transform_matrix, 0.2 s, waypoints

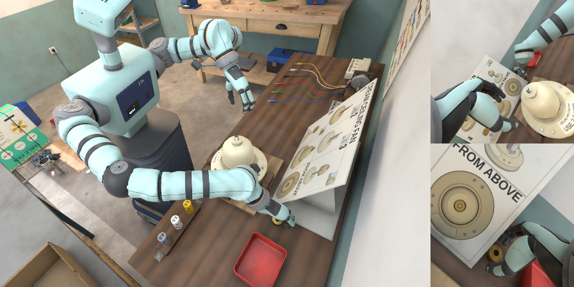R 741 -175 14, 1 14 -99, 99 -11 0, 46, tips 13 10 104, 20 69 105, 5 68 105. L 553 9 250, 0 1 -100, -91 42 0, 46, tips 13 -10 105, 18 -68 105, 4 -69 105. Base. Camera 769 -466 646, -39 57 -72, 89 45 -13
right matrix: 0.107 0.994 0.012 0.741 0.985 -0.108 0.138 -0.175 0.139 -0.003 -0.990 0.014; gripper: 0.046; thumb: 0.013 0.010 0.104; index: 0.020 0.069 0.105; middle: 0.005 0.068 0.105
left matrix: -0.425 -0.905 -0.002 0.553 -0.905 0.425 0.006 0.009 -0.005 0.004 -1.000 0.250; gripper: 0.046; thumb: 0.013 -0.010 0.105; index: 0.018 -0.068 0.105; middle: 0.004 -0.069 0.105
base: 0.000 0.000 0.000

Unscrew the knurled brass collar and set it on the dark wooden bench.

right matrix: 0.108 0.994 0.013 0.741 0.984 -0.109 0.138 -0.175 0.139 -0.003 -0.990 0.004
left matrix: -0.425 -0.905 -0.002 0.553 -0.905 0.425 0.007 0.009 -0.006 0.005 -1.000 0.250
